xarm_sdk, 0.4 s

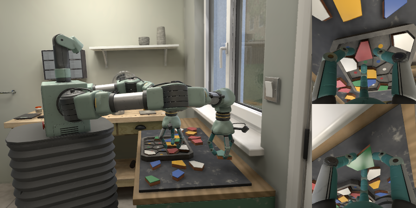R 610 -379 80, 0 0 -100, -99 -12 0, 44, tips 0 -29 146, 26 15 146, -26 16 146. L 486 -158 76, 0 0 -100, -100 8 0, 52, tips 0 34 147, 29 -17 147, -29 -17 147. Base. Camera -46 -1091 456, 43 89 -16, 90 -44 -4
right.set_servo_cartesian([609.7, -379.5, 80.3, -180.0, -0.1, -83.2])
right.set_gripper_position(262)
right.move_thumb(0.0, -28.7, 146.4)
right.move_index(26.2, 15.2, 146.2)
right.move_middle(-26.3, 15.9, 146.3)
left.set_servo_cartesian([485.9, -158.1, 76.0, 179.9, 0.1, -94.6])
left.set_gripper_position(309)
left.move_thumb(0.0, 33.9, 146.5)
left.move_index(29.5, -17.1, 146.6)
left.move_middle(-29.0, -16.8, 146.8)
base.move(0.0, 0.0, 0.0)

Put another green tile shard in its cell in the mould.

right.set_servo_cartesian([609.3, -378.2, 81.3, -180.0, -0.1, -83.2])
right.set_gripper_position(174)
right.move_thumb(0.0, -18.2, 143.1)
right.move_index(13.7, 7.9, 141.7)
right.move_middle(-13.3, 7.4, 141.5)
left.set_servo_cartesian([485.6, -156.9, 76.3, 179.9, 0.1, -94.6])
left.set_gripper_position(308)
left.move_thumb(0.0, 33.3, 146.4)
left.move_index(29.8, -17.1, 146.7)
left.move_middle(-28.8, -16.6, 146.9)
base.move(8.7, 49.4, -9.3)
